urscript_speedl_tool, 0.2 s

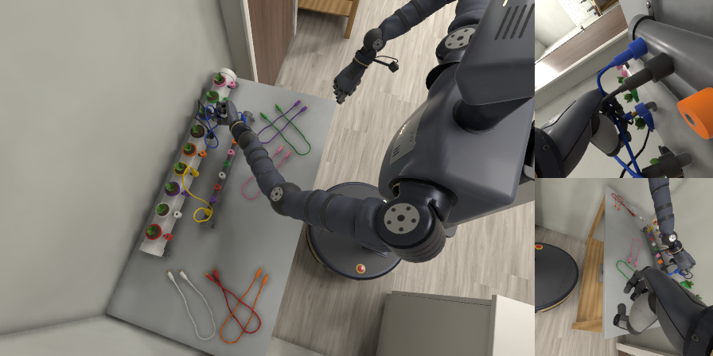R 243 966 651, 0 100 0, -71 0 -70, 12, tips 18 28 107, 18 66 108, 6 44 74, -10 41 66, -21 39 60. L -264 972 617, -94 17 30, -30 1 -95, 0, tips 17 -37 105, 19 -58 108, 6 -45 62, -10 -43 56, -22 -42 51. Base. Camera 1106, -5 94 33, 100 5 0

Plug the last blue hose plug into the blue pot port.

speedl(in_tool([0.000, 0.000, 0.000, 0.00, 0.00, 0.00]), a=5) # right
rq_move(225) # right
set_thumb([0.000, 0.000, 0.000]) # right
set_index([0.000, 0.000, 0.000]) # right
set_middle([0.000, 0.000, 0.000]) # right
set_ring([0.000, 0.000, 0.000]) # right
set_little([0.000, 0.000, 0.000]) # right
speedl(in_tool([0.010, -0.010, 0.001, 0.00, 0.00, 0.00]), a=5) # left
rq_move(255) # left
set_thumb([0.000, 0.000, 0.000]) # left
set_index([0.000, 0.000, 0.000]) # left
set_middle([0.000, 0.000, 0.000]) # left
set_ring([0.000, 0.000, 0.000]) # left
set_little([0.000, 0.000, 0.000]) # left
set_base([0.000, 0.000, 0.00])
